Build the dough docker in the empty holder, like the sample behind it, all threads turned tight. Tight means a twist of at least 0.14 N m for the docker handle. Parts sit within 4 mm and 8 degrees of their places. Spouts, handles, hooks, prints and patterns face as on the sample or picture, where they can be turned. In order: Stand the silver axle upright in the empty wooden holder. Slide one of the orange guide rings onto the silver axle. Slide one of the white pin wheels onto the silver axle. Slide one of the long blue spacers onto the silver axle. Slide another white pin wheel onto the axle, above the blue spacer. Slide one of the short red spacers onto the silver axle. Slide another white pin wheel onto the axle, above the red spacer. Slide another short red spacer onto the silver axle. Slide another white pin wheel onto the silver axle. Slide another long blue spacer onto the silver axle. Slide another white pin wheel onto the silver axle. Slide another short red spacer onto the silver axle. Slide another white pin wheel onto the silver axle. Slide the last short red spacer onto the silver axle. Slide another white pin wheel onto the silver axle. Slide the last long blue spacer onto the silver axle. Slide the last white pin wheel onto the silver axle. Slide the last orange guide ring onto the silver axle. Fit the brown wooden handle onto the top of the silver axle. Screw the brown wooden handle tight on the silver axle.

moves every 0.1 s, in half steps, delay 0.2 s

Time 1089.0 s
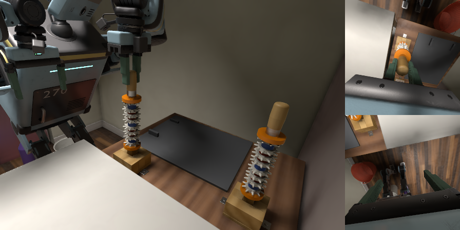C526 R405552385500600499443499418110e367512320 L472538380499600500564501577028e481506454

hold
hold
L501500502499500498500
hold
hold
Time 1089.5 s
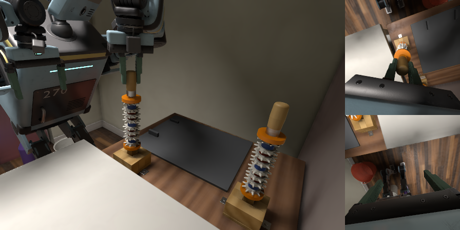C526 R405552385500600499443499418110e367512320 L472538380499600501592500539028e481508453

hold
L500502500499500498510
hold
hold
hold
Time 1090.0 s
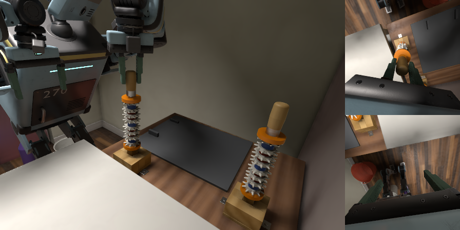C526 R405552385500600499443499418110e367512320 L472539380500600500592500539038e481508453

L500498500500494500500
L500498500500458500500
L500500500500418500500e497488503
L500500500501398502500
L500500500501394502500
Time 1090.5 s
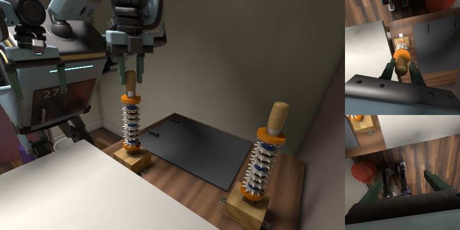C526 R405552385500600499443499418110e367512320 L472539380500600500582500558038e481508453

L500500500500394500500
L500500500500394500500e494480506
L500500500500396500500
L500500500500396500500
L500500500501394502500
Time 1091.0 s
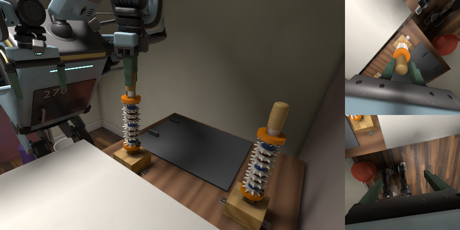C526 R405552385500600499443499418110e367512320 L472539380500600500498500600038e480504455

L499500498501394502500
L500500500500396500500
L498498501500394500500
L500500500500394500500e489480506
L500500500500396500500
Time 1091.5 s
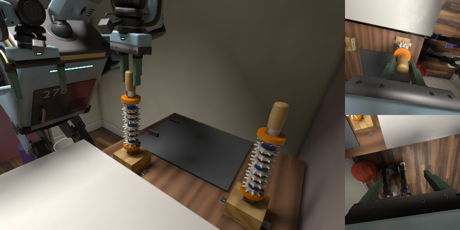C526 R405552385500600499443499418110e367512320 L472539380500600500416500555038e478500455

L500500500500396500500
L500500500501394502500
L500500500501394502500
L500500500500394500500e486478503
L500498500500396500500
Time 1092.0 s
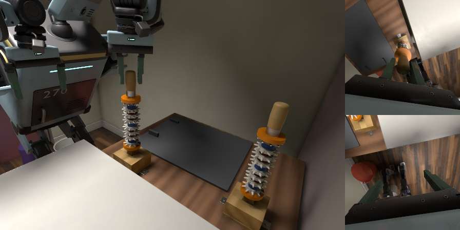C526 R405552385500600499443499418110e367512320 L472539380500600500408500461038e476496456

L500498500500394500500
L500500500500394500500
L499500498500394500500
L500500500501396502500
L500500500501396502500e491490499
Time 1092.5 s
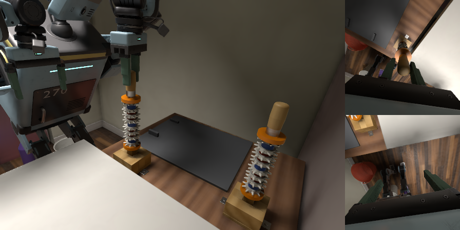C526 R405552385500600499443499418110e367512320 L472539380500600500481500402038e472491457

L500500500501396502500
L500500500500402500500e500500500
L500500500500438500500
hold
L500500500500496500500
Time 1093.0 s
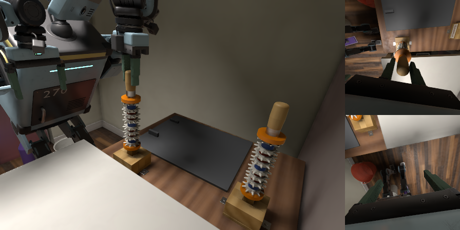C526 R405552385500600499443499418110e367512320 L472539380500600500566499425038e470488457

L500500500500500500462
hold
hold
hold
L500500500502508499500
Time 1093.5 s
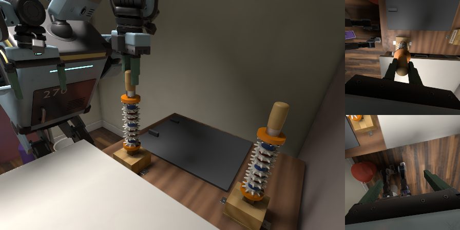C526 R405552385500600499443499418110e367512320 L472539380500600500569500428028e470489457

L500500500502544499500e518524498
L498500501500584500500
L501500502500604500500
L501500502500608500500
L500500500500608500500
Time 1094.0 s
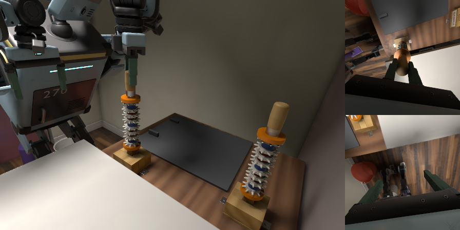C526 R405552385500600499443499418110e367512320 L472539380500600500534500406028e473492457

L500500500500608500500
L500500500500608500500
L499500503500608500500
L498500501500608500500
L500502500500608500500e503506497
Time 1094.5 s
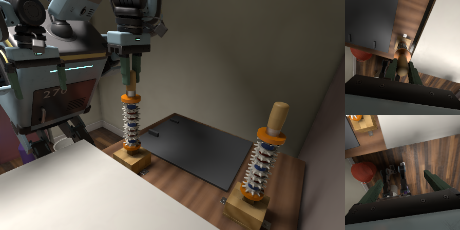C526 R405552385500600499443499418110e367512320 L472539380500600500448500415028e477498456

L500502500500608500500
L498502501500608500500
L500502500500608500500
L500502500500608500500
L500502500500608500500e503510497
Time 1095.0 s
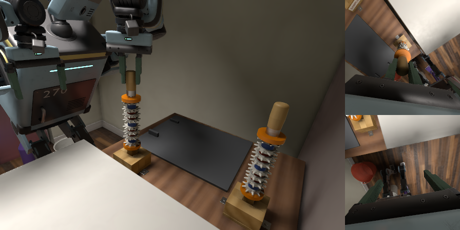C526 R405552385500600499443499418110e367512320 L472539380500600500400500508028e479501455

L500502500500610500500
L501502502500610500500
L501502502500608500500
L500502500500606500500
L500502500500608500500
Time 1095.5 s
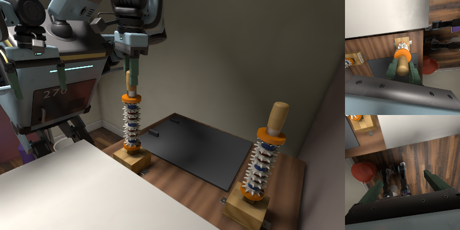C526 R405552385500600499443499418110e367512320 L472539380500600500453501588028e480505454

L500502500500608500500e501504497
L500502500500608500500
L500502500500608500500e497490503
L500502500500608500500
L500502500500608500500
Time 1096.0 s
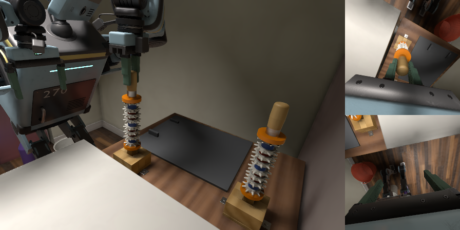C526 R405552385500600499443499418110e367512320 L472539380500600499549501587028e481507454

L500502500500600500500e501506497
L500502500500564500500
L500502500500524500500
hold
hold
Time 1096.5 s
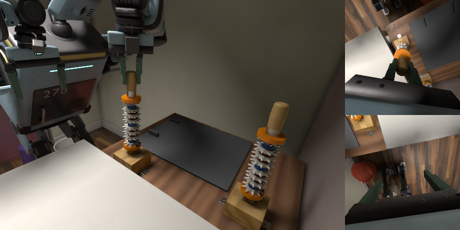C526 R405552385500600499443499418110e367512320 L472539380500600500596500528028e481507454

L500502500500500500510
hold
hold
hold
L500498500500492500500
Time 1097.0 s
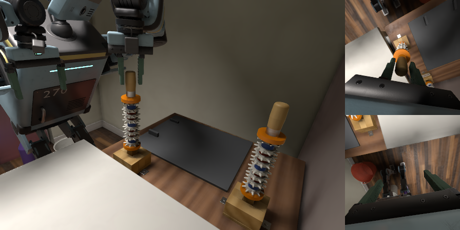C526 R405552385500600499443499418110e367512320 L472539380500600500596500527038e481507454

L500498500500454500500
L498500501500414500500
L498500501500396500500
L500500500501392502500
L502500499501392502500
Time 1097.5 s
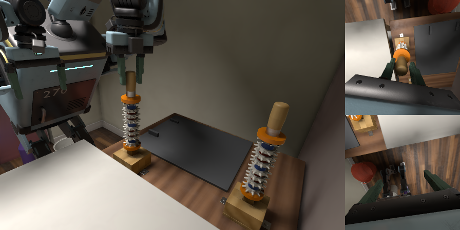C526 R405552385500600499443499418110e367512320 L472539380500600500577500564038e481506454

L500500500501392502500e493482505
L500498500500392500500
L500498500500392500500
L500500500500392500500
L500502500501392502500
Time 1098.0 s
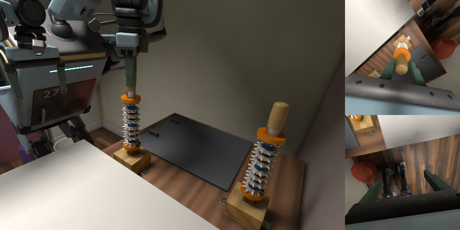C526 R405552385500600499443499418110e367512320 L472539380500600500487500599038e479503455

L498500501501392502500
L500500500500392500500e489478504
L499500498500392500500
L500498500500392500500
L500500500501392502500
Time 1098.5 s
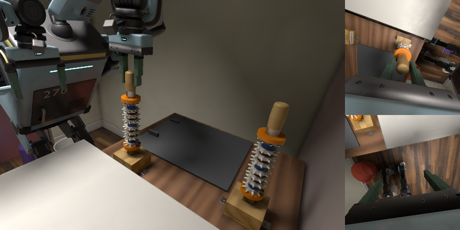C526 R405552385500600499443499418110e367512320 L472539380500600500415500552038e478499456

L500500500501392502500
L500500500500392500500e486478503
L500498500502392499500
L500500500500392500500
L500502500500392500500
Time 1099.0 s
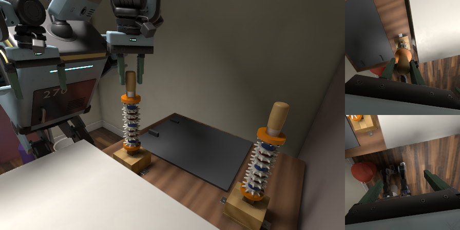C526 R405552385500600499443499418110e367512320 L472539380500600500415500447038e475494457

L500500500500392500500
L498498501501392502500e478478499
L499500498501392502500
L500500500500394500500
L500500500500396500500
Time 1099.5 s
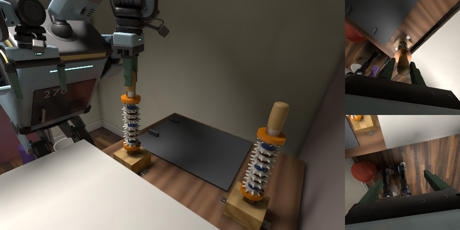C526 R405552385500600499443499418110e367512320 L472539380500600500499500400038e470489457

L500500500500402500500e491492499
L500500500500434500500
hold
hold
L500500500500500500462
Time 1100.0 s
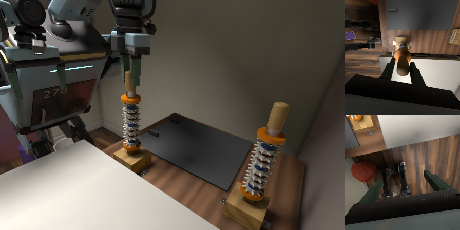C526 R405552385500600499443499418110e367512320 L472539380500600500570500428038e467486457

hold
hold
hold
L500500500500506500500
L500500500500542500500e529526498
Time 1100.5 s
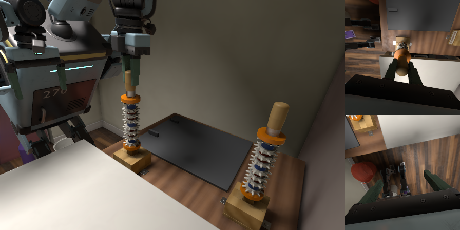C526 R405552385500600499443499418110e367512320 L472539380500600500570500429028e467486457

L500500500500582500500e554554496
L503500501500602500500
L503500501500606500500
L498500501500608500500
L498500501500608500500
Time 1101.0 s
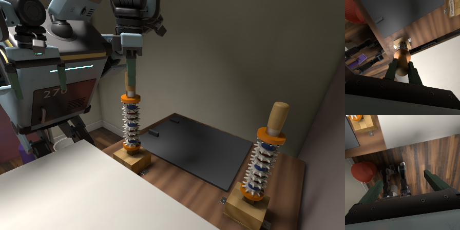C526 R405552385500600499443499418110e367512320 L473539380500600500517500402028e474493457

L500500500500608500500
L500500500500608500500
L500500500500608500500
L498500501500608500500e506512498
L501500502500608500500
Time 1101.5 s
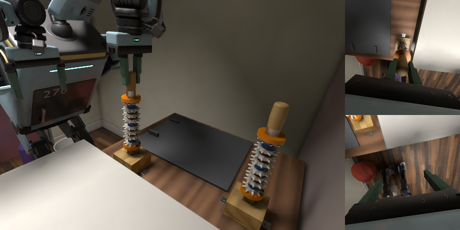C526 R405552385500600499443499418110e367512320 L472539380500600500426500432028e478499456

L501500502500608500500
L500500500500608500500
L498500501500608500500e503510497
L498500501500608500500
L498500501500608500500
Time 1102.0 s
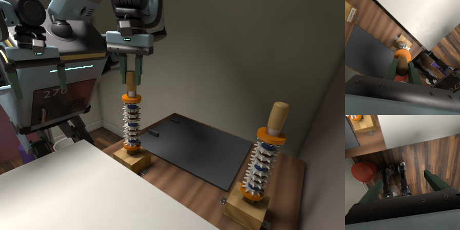C526 R405552385500600499443499418110e367512320 L472539380500600500403500525028e480503455

L500502500500608500500
L500502500500608500500
L500502500500608500500
L500502500500608500500
L500502500500608500500e498494501
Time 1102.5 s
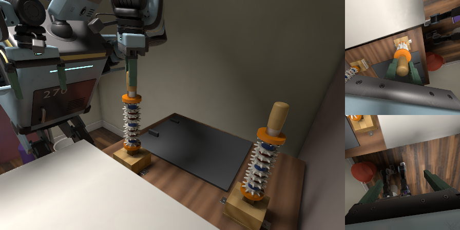C526 R405552385500600499443499418110e367512320 L472539380500600500469500595028e481506454

L500502500500608500500
L500502500500608500500e500500500
L500502500500608500500
L500502500500608500500
L500502500500604500500
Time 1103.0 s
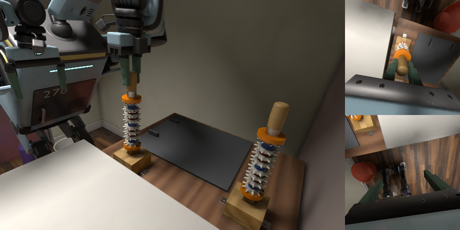C526 R405552385500600499443499418110e367512320 L472539380500600500563500578028e481507454

L500502500500568500500
L500500500500528500500
hold
hold
L500500500500498500510
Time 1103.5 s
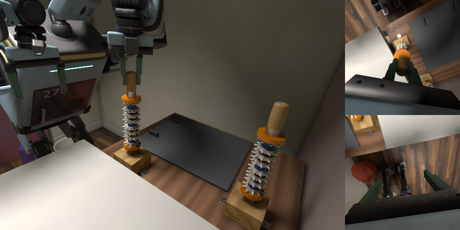C526 R405552385500600499443499418110e367512320 L472539380500600500596500527028e481509453

hold
hold
hold
L500500500500496500500
L500500500500460500500e496484506
L500500500500418500500e493472509
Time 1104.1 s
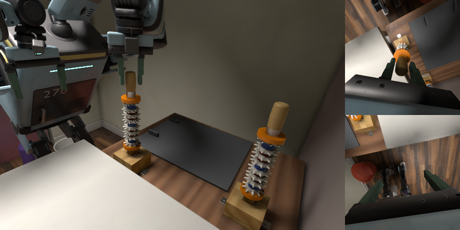C526 R405552385500600499443499418110e367512320 L472539380500600500596500528038e481509453

L501500502501398502500
L498500501501394502500e494480506
L500500500501392502500
L500498500500392500500
L500500500500392500500
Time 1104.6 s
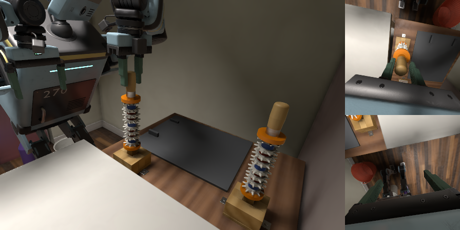C526 R405552385500600499443499418110e367512320 L472539380500600500564500577038e480504455

L499500498500392500500
L500502500501392502500
L500500500501392502500
L500500500500392500500
L498500501500392500500
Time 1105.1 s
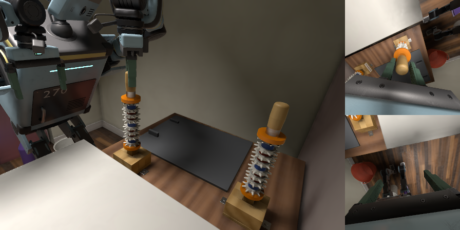C526 R405552385500600499443499418110e367512320 L472539380500600500460500592038e479501455

L500500500500394500500
L500498500500394500500
L500500500501392502500e486478503
L500500500501392502500
L500500500500392500500
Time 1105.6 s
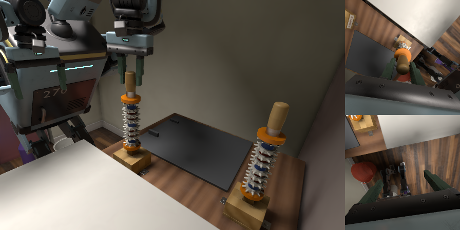C526 R405552385500600499443499418110e367512320 L472539380500600500401500517038e477497456

L500500500500392500500
L500500500500392500500
L500498500501394502500
L500500500501392502500e479478501
L500500500500392500500
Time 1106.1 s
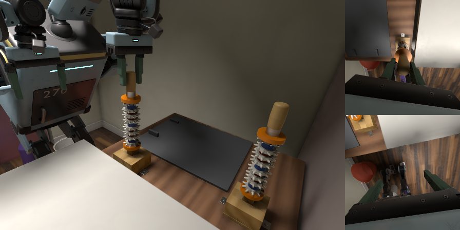C526 R405552385500600499443499418110e367512320 L472539380500600500426500433038e473492457

L500500500502392499500
L500500500501394502500
L500500500500396500500
L500500500500400500500e497496499
L499500498500432500500
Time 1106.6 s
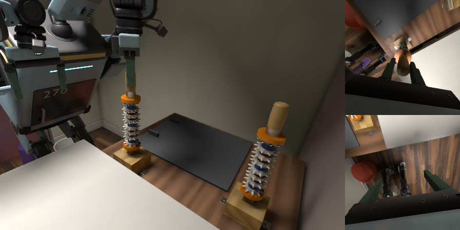C526 R405552385500600499443499418110e367512320 L472539380500600500526500403038e468487457

L500500500501472502500
L500500500
L500500500500500500462
hold
hold
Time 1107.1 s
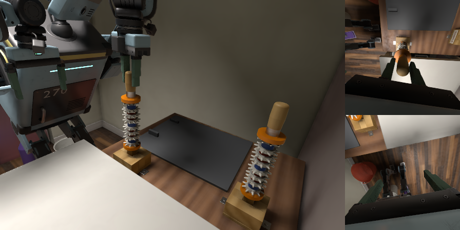C526 R405552385500600499443499418110e367512320 L472539380500600500569500428038e467486457

hold
L500500500500502500500
L500500500500536500500e527526499
L500500500500578500500e542544500
L503500501500602500500
L501500502500608500500
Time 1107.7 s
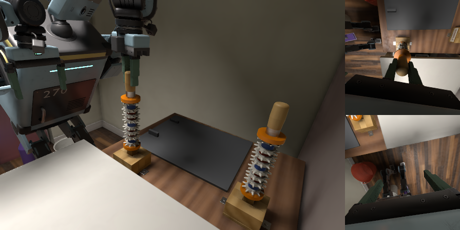C526 R405552385500600499443499418110e367512320 L472539380500600500561500421028e469488457

L498500501499608498500
L500500500499608498500
L500500500500608500500
L500500500500608500500
L500500500500608500500
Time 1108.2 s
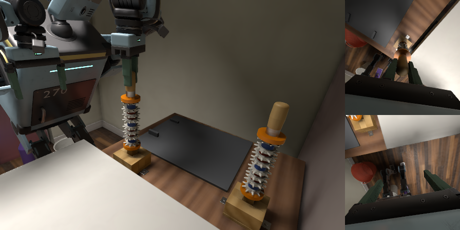C526 R405552385500600499443499418110e367512320 L472539380500600500469500405028e476496456

L500500500500608500500
L500500500500608500500e504508501
L501500502500608500500
L499500503500608500500
L500500500500610500500
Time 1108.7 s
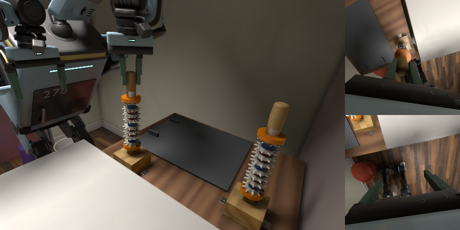C526 R405552385500600499443499418110e367512320 L472539380500600500403500474028e478500455

L500502500500608500500e503508497
L500502500500608500500
L498500501500608500500
L500502500500608500500
L500502500502608499500
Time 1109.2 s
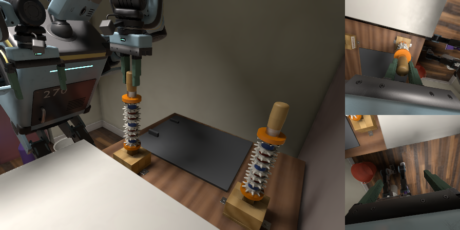C526 R405552385500600499443499418110e367512320 L472539380501600499426501568028e480503455

L500502500502608499500
L500502500502608499500
L501502502500608500500e502502499
L501502502502608499500e497490503
L501502502502608499500
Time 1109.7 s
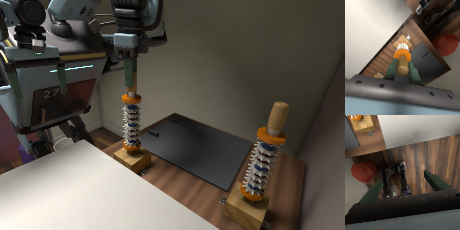C526 R405552385500600499443499418110e367512320 L472539380500600499517501599028e481507454

L500502500502608499500
L500502500502606499500
L500502500502574499500
hold
L501500502500506500500
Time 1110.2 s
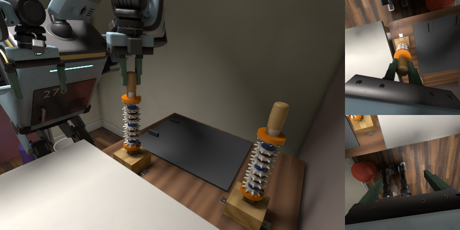C526 R405552385500600499443499418110e367512320 L472539380500600499588500548028e481508453

hold
hold
L500500500502498499510
hold
L500500500500500500500
